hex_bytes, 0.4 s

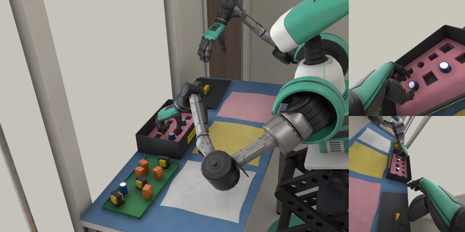R 129 627 1628, 0 100 0, -74 0 -68, 96, tips 15 -12 123, 21 106 124, 4 106 125, -13 107 122, -28 104 102. L -78 787 1284, -2 100 4, 92 3 -39, 36, tips 15 -21 124, 24 -73 126, 6 -73 125, -10 -41 66, -21 -39 60. Base. Camera 849, -4 49 87, 100 8 0

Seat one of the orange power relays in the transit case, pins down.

8008008008008008000008008008008008008008008008008008008008008008007067CE5707CB7398F59DC800800800800800800800800800800800800800800800800800800
